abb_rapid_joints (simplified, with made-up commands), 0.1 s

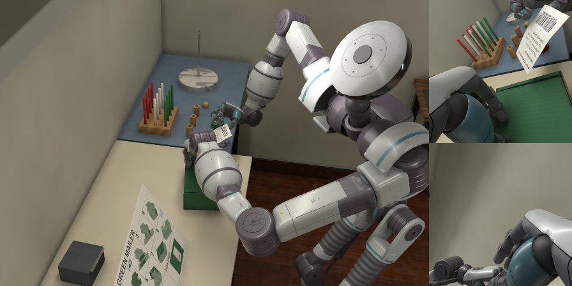R joints 78 107 -124 109 59 89 68, 315 -537 997, 55 83 5, 69 -48 54, 22, tips 21 35 153, 30 78 154, 6 77 154. L joints 93 -3 -87 92 64 -54 7, 489 -424 905, 0 -6 -100, -2 100 -6, 23, tips 20 -35 154, 30 -78 155, 6 -78 154. Torso joints 468. Base. Camera 1076 1097 2243, -32 -73 -60, -92 38 3
T_ROB_R: MoveAbsJ [77.9,106.6,-123.6,109.5,58.8,88.9,67.9], v10, fine, tool0;
T_ROB_R: g_MoveTo 21.8;
T_ROB_R: Set_thumb [20.9,35.2,153.2];
T_ROB_R: Set_index [29.8,77.7,154.4];
T_ROB_R: Set_middle [5.8,77.3,154.3];
T_ROB_L: MoveAbsJ [92.8,-3.5,-87.4,91.8,64.5,-54.1,6.6], v10, fine, tool0;
T_ROB_L: g_MoveTo 22.7;
T_ROB_L: Set_thumb [19.7,-34.6,153.6];
T_ROB_L: Set_index [29.5,-77.7,154.6];
T_ROB_L: Set_middle [5.6,-77.6,154.5];
Set_torso [467.8];
Set_base [0.0,0.0,0.0];

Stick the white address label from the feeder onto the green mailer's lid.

T_ROB_R: MoveAbsJ [77.9,106.3,-123.4,111.2,61.0,87.1,66.8], v80, fine, tool0;
T_ROB_R: g_MoveTo 21.9;
T_ROB_R: Set_thumb [21.0,35.2,153.2];
T_ROB_R: Set_index [29.8,77.8,154.4];
T_ROB_R: Set_middle [5.9,77.0,154.3];
T_ROB_L: MoveAbsJ [92.7,-3.0,-87.3,92.3,64.3,-53.9,6.4], v40, fine, tool0;
T_ROB_L: g_MoveTo 30.4;
T_ROB_L: Set_thumb [16.7,-27.6,154.6];
T_ROB_L: Set_middle [5.6,-78.0,154.9];
Set_base [0.0,-0.2,0.0];
